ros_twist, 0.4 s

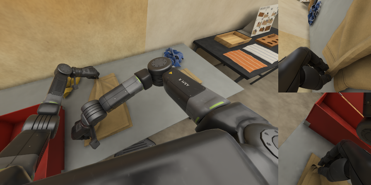R 217 209 74, 0 -1 -100, -10 99 -1, 0, tips 15 37 125, 22 51 126, 3 52 127, -13 47 122, -28 49 109. L 647 181 55, 43 -8 -90, -13 98 -15, 0, tips 16 -38 125, 22 -54 127, 4 -52 127, -12 -47 122, -28 -49 109. Base. Head -14 54. Camera 75 -16 594, 54 -14 -83, -25 -97 1

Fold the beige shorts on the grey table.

right_twist: {linear: {x: -0.004, y: 0.044, z: -0.079}, angular: {x: 0.00, y: 0.01, z: 0.08}}
right_gripper: {position: 0.000}
right_thumb: {thumb_x: 0.000, thumb_y: 0.000, thumb_z: 0.000}
right_index: {index_x: 0.000, index_y: 0.000, index_z: 0.000}
right_middle: {middle_x: 0.000, middle_y: 0.000, middle_z: 0.000}
right_ring: {ring_x: 0.000, ring_y: 0.000, ring_z: 0.000}
right_little: {little_x: 0.000, little_y: 0.000, little_z: 0.000}
left_twist: {linear: {x: -0.004, y: 0.016, z: -0.042}, angular: {x: -0.09, y: 0.01, z: -0.11}}
left_gripper: {position: 0.000}
left_thumb: {thumb_x: 0.000, thumb_y: 0.000, thumb_z: 0.000}
left_index: {index_x: 0.000, index_y: 0.000, index_z: 0.000}
left_middle: {middle_x: 0.000, middle_y: 0.000, middle_z: 0.000}
left_ring: {ring_x: 0.000, ring_y: 0.000, ring_z: 0.000}
left_little: {little_x: 0.000, little_y: 0.000, little_z: 0.000}
cmd_vel: {linear: {x: 0.000, y: 0.000}, angular: {z: 0.000}}
head: {pan: 0.00, tilt: 0.00}
